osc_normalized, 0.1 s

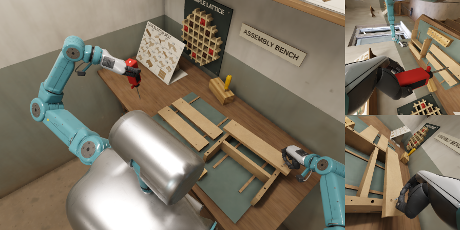R 593 -303 142, 11 5 -99, 64 76 11, 0, tips 17 36 107, 19 51 108, 6 44 67. L 373 377 451, 79 5 -62, -7 100 0, 36, tips 16 -21 124, 23 -72 126, 7 -71 125. Base. Camera -44 -172 959, 50 40 -77, 63 -78 0

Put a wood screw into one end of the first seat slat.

[-0.013, 0.002, -0.013, 0.005, 0.004, 0.000, 1.00, 0.000, 0.000, 0.000, 0.000, 0.000, 0.000, 0.000, 0.000, 0.000, 0.000, 0.000, 0.000, 0.000, 0.000, 0.000, 0.58, 0.000, 0.000, 0.000, 0.000, 0.000, 0.000, 0.000, 0.000, 0.000, 0.000, 0.000, 0.000]
